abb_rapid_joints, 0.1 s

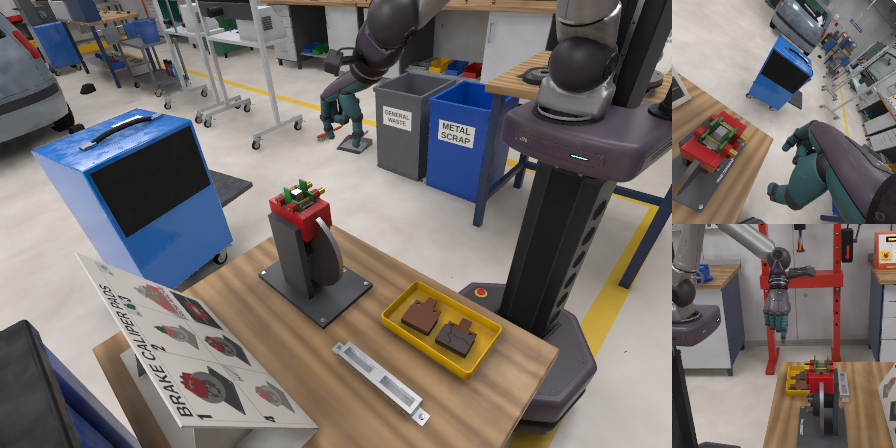R joints 0 23 -15 98 -37 50 90, 519 -201 1142, 1 0 -100, 15 -99 0, 34, tips 14 13 124, 15 80 126, 6 44 74, -10 42 64, -22 40 58. Torso joints 792. Base. Camera 905 360 1450, -42 -68 -61, -81 58 -10
MoveAbsJ [0.1,23.4,-15.3,98.3,-37.1,50.1,90.5], vmax, fine, tool0;
g_MoveTo 33.6;
Set_thumb [14.5,13.4,123.9];
Set_index [15.2,80.4,126.0];
Set_middle [5.8,43.5,74.4];
Set_ring [-9.9,41.6,64.2];
Set_little [-22.0,40.2,58.1];
Set_torso [791.9];
Set_base [0.0,0.0,0.0];

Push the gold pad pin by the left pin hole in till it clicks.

MoveAbsJ [0.1,22.5,-15.3,98.3,-36.9,51.0,89.7], vmax, fine, tool0;
g_MoveTo 33.9;
Set_thumb [14.6,13.2,123.6];
Set_index [15.0,80.3,125.9];
Set_middle [5.7,43.6,74.3];
Set_ring [-10.4,40.5,65.0];
Set_little [-21.8,40.3,58.1];
Set_base [0.1,0.1,0.0];
